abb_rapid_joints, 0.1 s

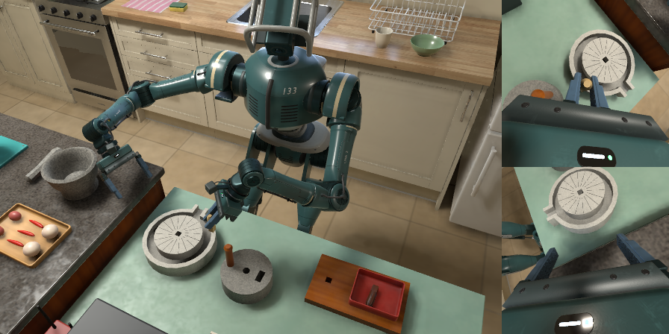R joints 57 65 -46 86 -69 81 -60, 505 -320 151, 17 63 -76, 97 -26 0, 110. L joints 54 11 -38 95 -131 89 1, 550 -11 167, 39 -50 -78, -78 -62 1, 18. Torso joints 344. Base. Camera 1155 464 1076, -64 -35 -68, -44 90 -5
T_ROB_R: MoveAbsJ [56.7,64.8,-46.0,85.6,-69.4,81.0,-60.0], vmax, fine, tool0;
T_ROB_R: g_MoveTo 110.0;
T_ROB_L: MoveAbsJ [54.4,11.2,-38.4,95.2,-131.3,88.9,0.9], vmax, fine, tool0;
T_ROB_L: g_MoveTo 17.6;
Set_torso [344.1];
Set_base [0.0,0.0,0.0];

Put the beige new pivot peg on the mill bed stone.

T_ROB_R: MoveAbsJ [56.7,64.8,-46.0,85.6,-69.4,81.0,-60.1], vmax, fine, tool0;
T_ROB_L: MoveAbsJ [54.9,5.1,-42.6,89.1,-136.2,84.6,2.1], vmax, fine, tool0;
T_ROB_L: g_MoveTo 0.0;
Set_base [0.1,0.0,0.0];
